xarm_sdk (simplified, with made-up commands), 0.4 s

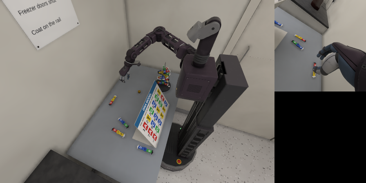R 503 -80 1055, 0 0 -100, 48 88 0, 30, tips 13 18 104, 20 61 106, 5 61 105, -8 34 55, -18 33 50. Base. Camera 191 588 1752, 21 -62 -76, -96 -27 -5
arm.set_servo_cartesian([503.2, -79.8, 1054.6, 180.0, -0.3, 151.2])
arm.set_gripper_position(320)
arm.move_thumb(12.7, 17.8, 104.2)
arm.move_index(20.3, 60.5, 105.7)
arm.move_middle(5.0, 60.9, 105.1)
arm.move_ring(-8.5, 33.8, 55.4)
arm.move_little(-18.1, 33.0, 50.2)
base.move(0.0, 0.0, 0.0)

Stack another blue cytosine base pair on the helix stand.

arm.set_servo_cartesian([502.8, -80.2, 1054.8, 179.9, -0.2, 151.2])
arm.set_gripper_position(325)
arm.move_thumb(12.9, 17.9, 104.2)
arm.move_index(20.3, 60.3, 105.7)
arm.move_middle(5.0, 60.8, 105.2)
arm.move_ring(-8.5, 33.1, 54.7)
arm.move_little(-17.8, 33.0, 50.4)
base.move(0.0, 0.0, 6.9)
